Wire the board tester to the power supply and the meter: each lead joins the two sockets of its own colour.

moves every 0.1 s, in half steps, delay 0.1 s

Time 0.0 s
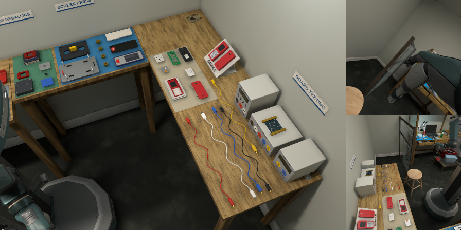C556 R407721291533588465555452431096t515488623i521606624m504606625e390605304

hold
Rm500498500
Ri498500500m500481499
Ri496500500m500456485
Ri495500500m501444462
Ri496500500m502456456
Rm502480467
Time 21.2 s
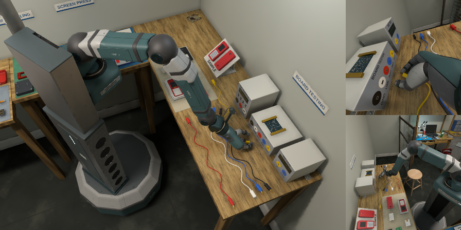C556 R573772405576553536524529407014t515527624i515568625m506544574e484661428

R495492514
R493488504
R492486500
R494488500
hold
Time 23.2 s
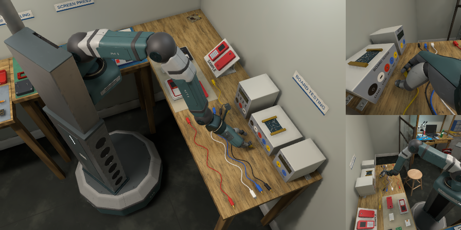C556 R570770402570564532538505407015t515527624i515569625m506544574e482660426

hold
hold
R490500490509506503500t500499500i499501500
R481500482514512505500
R484508485511510503500i500501500
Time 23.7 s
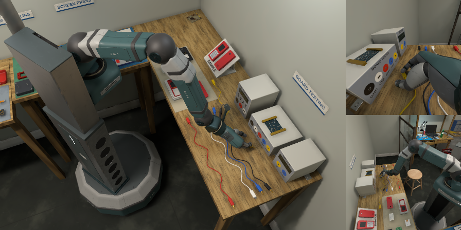C556 R569770400570564532536507407015t515526624i515569625m506544574e482658425

R491518495504504501500
R500518508493496499500
R506510520487490496500
R506504528490490496500
R506502531494492497500
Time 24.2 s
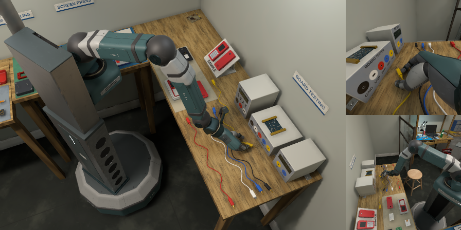C556 R568773402570564532537505407016t515526624i515570625m506544574e483661426

R505500530499494499500
R503500523500496500500
R502500513
hold
hold
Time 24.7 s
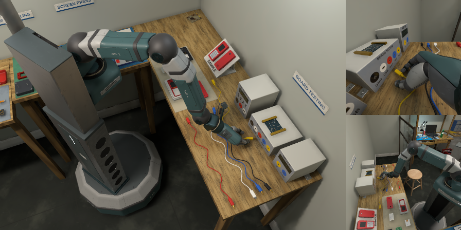C556 R569773407569564533541503409016t515526624i515570625m506544574e484661428

hold
hold
R506500500
R513500501
R516502501500498500500
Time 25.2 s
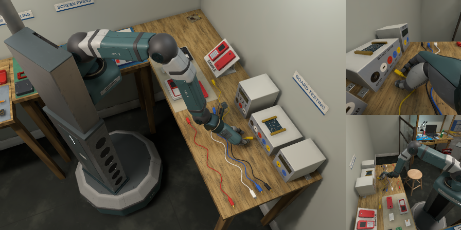C556 R570773407569564534541504409016t515526624i515570625m506544574e484662428

R514502500
R508502500
hold
hold
Rt500504500i499496500
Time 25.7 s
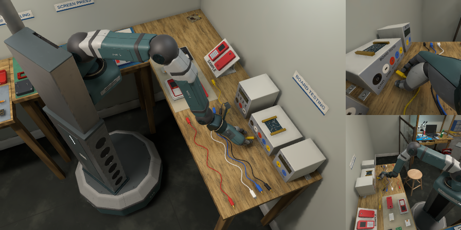C556 R572774407569564534542503409016t515526624i515570625m506544574e484663428

hold
Ri500496500
R500500500t500504500i500495500
hold
Rt500503500i500495500
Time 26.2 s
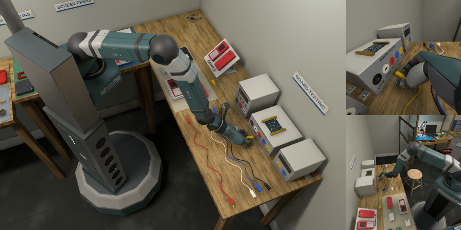C556 R572773407569564534542503409008t515531624i515564626m506544574e484663428

Rt500503500i500495500
Rt500503500i501495500
Rt500504500i501495500
Rt500504500i500499500
Rt501504499i501494498
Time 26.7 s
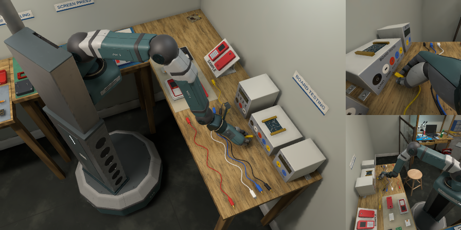C556 R572773407569564534541503409003t515534625i516560626m506544574e484663428

Rt501511496i502487495m500500497
Rt502518493i504479491
Rt502519492i504480491m500500497
R500498500t502518493i503480492m500500497
R497490500500500500500m500500497
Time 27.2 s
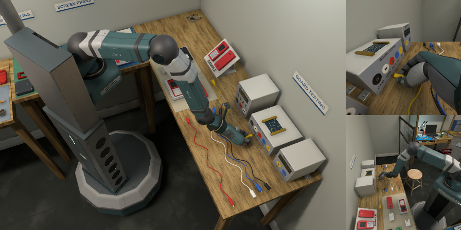C556 R572773407569564534542503409000t513538623i520557625m506544571e484663428

R493480499t505516494m500500497
R487466496500502500500t506511496i502487495m500500497
R486456495t505506498i501492497m500500497
R487460496t505507498m500500497
R490472496m500500497
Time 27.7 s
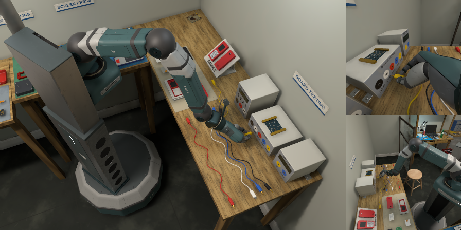C556 R570765406569564533541503409000t515535624i516557625m507544566e481654428

R496486499i501492498m500500497
hold
R500500500
Rt501509498i502490497m500501499
hold
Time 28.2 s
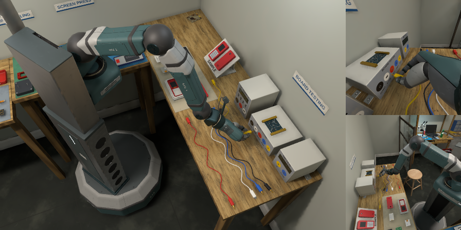C556 R569763406569564533540503409000t517535624i516558626m507544563e481653428

Rt501510497i502489496
R498496493500500500500t501511497i502488496
R494490480499502499500t501512496
R488484461494504497500i502487495
R486476440490506499500t501513496
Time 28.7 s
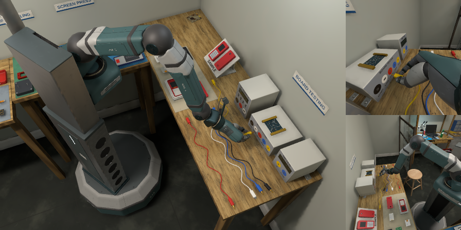C556 R568761402570564530539501408000t516536624i517557626m507545563e480652426

R498478426487506499500i501486495
R517488425486504498500
R530504437487502499500t502514495i502486495
R536514460490500499500
R533520479493498499500t502516494i503483493
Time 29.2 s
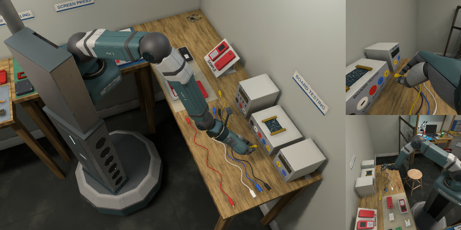C556 R573760385572566522537491407000t516536624i516557626m507545563e479656420

R525524497497498500500t502518493i503481492
R517520502
R511514503i504481492
R507506501500500500500t502519493i504480492
hold
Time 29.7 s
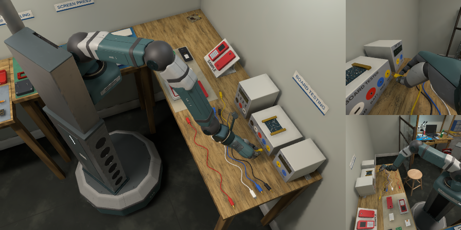C556 R577764385571567522538490408000t515537624i521556626m507545563e481663420

Ri499479491
R499500501t502510496i497489495
Rt503512495i498487493
Rt502498503i497501502m500499512
R500502497503502500500t503482503i498517502
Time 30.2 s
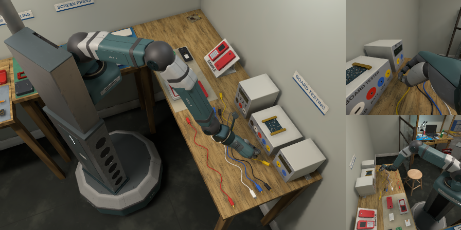C556 R577764385571567522538490408000t512543622i517550624m507545563e481663420

R503502491506504500500t503481502i498520501
R507504484510506501500t502484500
R509504476517510502500
R509506470521514504500
R509506467523516505500i500501500
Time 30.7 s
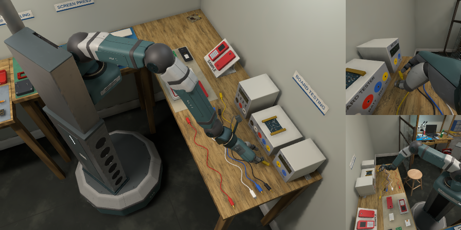C556 R579765380572565525531502405018t515524624i515570625m507544575e481665418

R508506472520514505500
R507504479514510502500
R504502487507506501500
hold
hold
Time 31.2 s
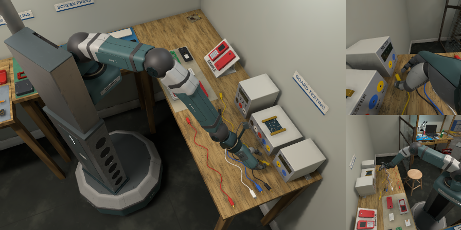C556 R581767376572564526523514404019t515523624i515570625m507544575e480667417

hold
hold
R492510506490494496500
R485522513481490493500
R488530513483490495500
R493530507489494497500
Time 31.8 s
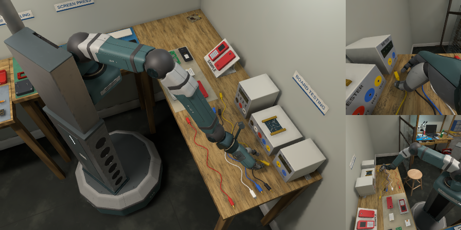C556 R579770377573564524528505404019t515523624i515570625m507544575e481668417

R492522500496498499500
R484512496500502500500
R473504491500504500500
R466500487500504500500
R463500487500504500500
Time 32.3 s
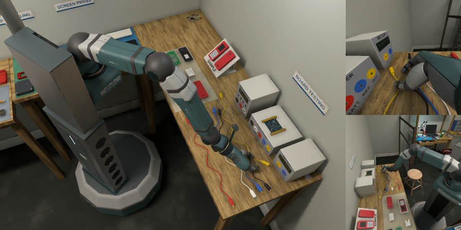C556 R573774376574564522527501404019t515523624i515570625m507544575e480670415

R464500488500504500500
R469500489500504500500
R476500491500504500500
R486502495
hold
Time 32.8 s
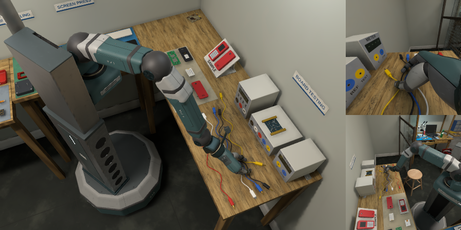C556 R566774373574564519524501403019t515523624i515570625m507544575e478667413

hold
hold
R513498504501500501500
R527496506504498501500
R534496508
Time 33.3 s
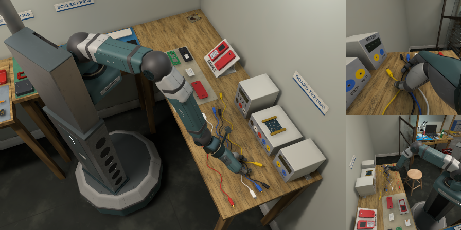C556 R568773374574564520525502403019t515523624i515570625m507544575e479667413

R534498508500496500500
R531500511500496500500
R526502514
R517502519500496500500
R510502524500496500500
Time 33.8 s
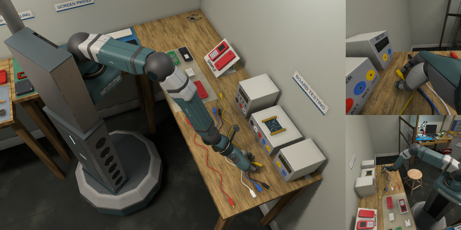C556 R576774377573564523528503404019t515523624i515570625m507544575e481671416

R506502522500496500500
R503502517
R502502510
hold
R502502504
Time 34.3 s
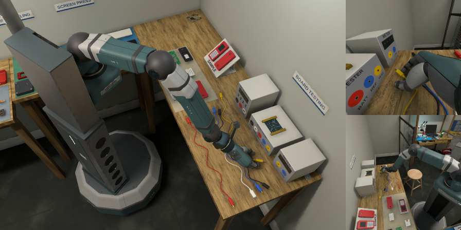C556 R577774381573564525530503405019t515523624i515571625m507544575e481671418

hold
hold
R504502501497498500500i499499500
R508502500496498499500
R511502497494498497500
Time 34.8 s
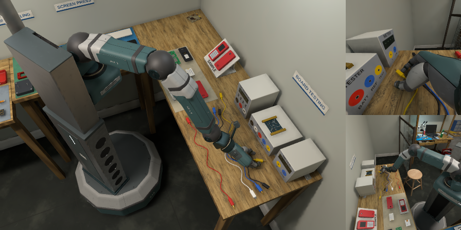C556 R578774381573564524531501405019t515523624i515570625m507544575e482671418

R511502497494496497500
R507502498496498499500
hold
hold
Rt499504500i500494500
hold
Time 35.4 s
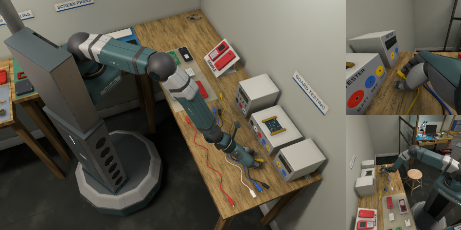C556 R579774380573564524532498405019t516523624i515570625m507544575e482673418

hold
Rt499504500i501493500
Rt499504500i501494500
Ri501494500
Rt499504500i501493500
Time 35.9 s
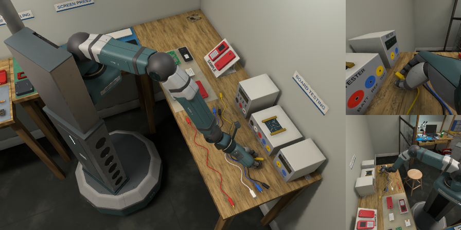C556 R579774380573564524532498405009t516528624i516561626m507544575e482673418

Rt499505500i501494500
Ri501493500
Rt498501499i500497499
Rt499508497i501490496m500500498
Rt500516495i503483493m500500497
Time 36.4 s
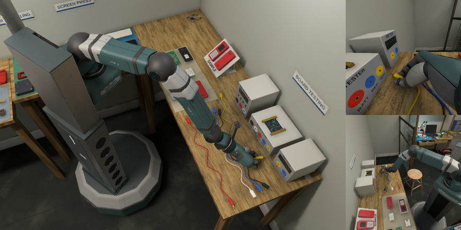C556 R579774380573564524532498405005t517530625i516555626m507544575e482673418

R500498500t500520494i503482492
R500490500t500517495i502485494m500500497
R500480500t500510497i501491496m500500497
R500464500t502509498i501492497m500500497
R500454500m500500497
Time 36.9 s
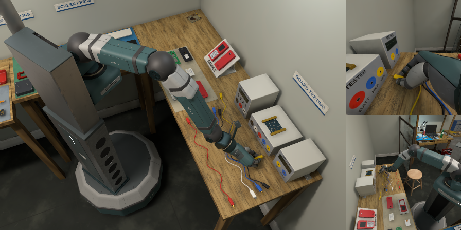C556 R579771380573564524532498405002t514532624i516554625m507544570e481669418

R500460500t503508498m500500497
R500472500
Rm500500497
R500496500
hold
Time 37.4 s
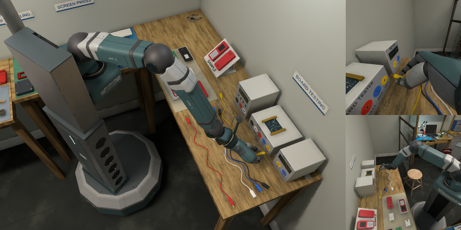C556 R579764380573564523532498405003t516532624i516554626m507544566e480664418

Rm500500497
hold
R499500504496496502500
R495500509490494502500
R495500514489492500500
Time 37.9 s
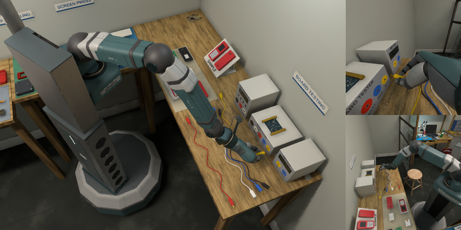C556 R578764381572565523534495406003t516532624i516554626m507544563e480663419

R495502517490492502500
R496504516
R497504511
R500502506500498500500
hold
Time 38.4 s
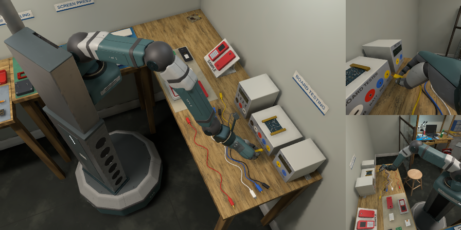C556 R578764384571567523538491408003t516532624i516554626m507544563e481663420

hold
R500500500500500500500t503509497m500501500
hold
R501502501500500497500
R504502501498500496500
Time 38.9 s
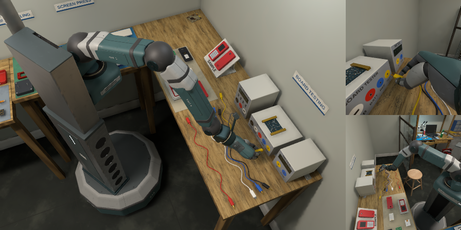C556 R578765384571567522538491408003t517532624i516555626m507545563e481663420

R509500503
R510500504
R510500504500500500500
R509500503
R507500504500500500500
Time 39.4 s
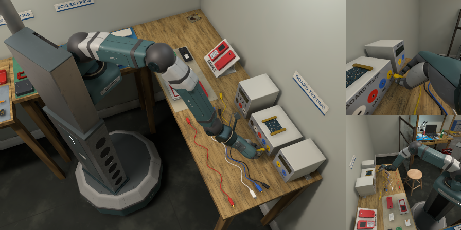C556 R580765385572566523538490408003t517532624i516555626m507545563e482665420

R506500503
R506500503500500500500
R506500503
hold
hold
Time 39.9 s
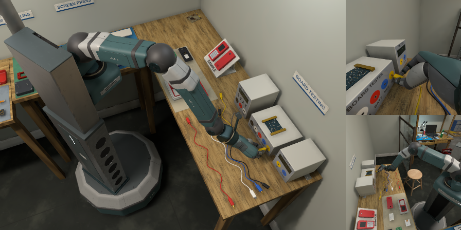C556 R582765386572566523539490408003t517532624i516554626m507545563e482666421

hold
R506498500
R510498501500498500500
R511498503t501509498
R513498504t501511497i502488495
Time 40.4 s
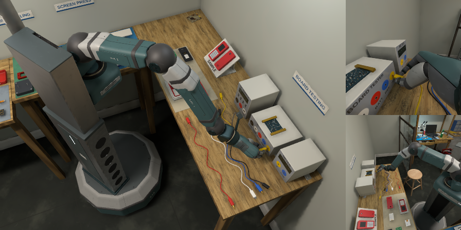C556 R582764386572566523539490408003t517532624i516554626m507545563e482666421

Rt502513496i503486494
Rt503515495i503485494
Rt503518494i503483493
Rt503519493i503481492
hold
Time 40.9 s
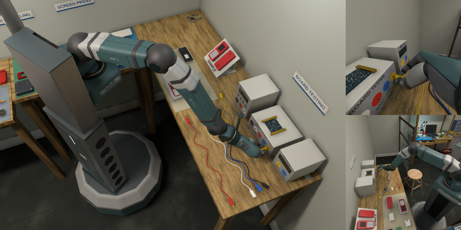C556 R583764386572566524539490409002t517533624i516553625m507545563e482666421

hold
R504504501t503520493i504480491
R504504498t503521492i504479490
R506504500
R507502501
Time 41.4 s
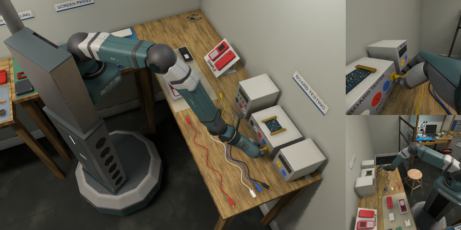C556 R583764386572566524539490409001t517533624i517553625m507545563e482667421

hold
hold
R503502503
hold
hold
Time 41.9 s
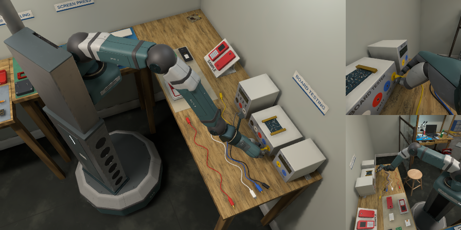C556 R584765386572566524539490409001t517533623i517553625m507545563e482667421

R500500500
R497500500t502516495i502484493
Rt501505499i501494498
R499500499500500500500t500499500i501501500
Rt499497500i500503500
Ri500503500
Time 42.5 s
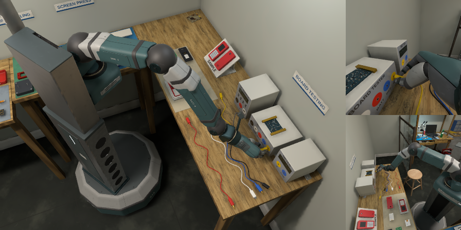C556 R584765386572566524539490409005t517531624i517555626m507545563e482667421

hold
Rt500499500
Rt499502500i499504500m500498503
Ri499504500m500499503
Ri499504500m500499508
hold
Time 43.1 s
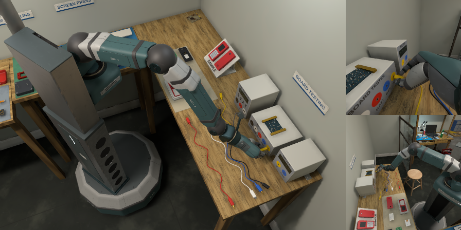C556 R584765386572566524539490409006t516531624i516560625m507544565e482667421

hold
R494500500501502501500t500501500
R490502499504502501500m499500501
R483502498507504504500
R479502496509506505500m500500502
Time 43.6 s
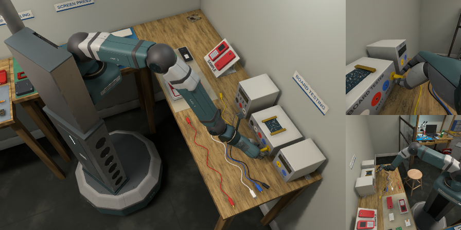C556 R583765385572566524538491408006t516532624i516561625m507544571e482666421

R482502496509506505500m500500502
R486502498507504504500t499500500m500500502
R493500499
Rm500500501
hold
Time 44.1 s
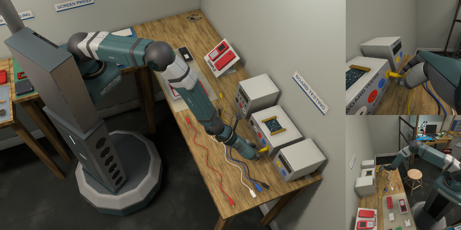C556 R579765385570567525535499406006t515532624i516561625m506544573e481663420

Rt500504500i500495500
hold
Ri500495500
Rt500503500i501494500
Rt500503500i501495500
Rt500503500i501494499
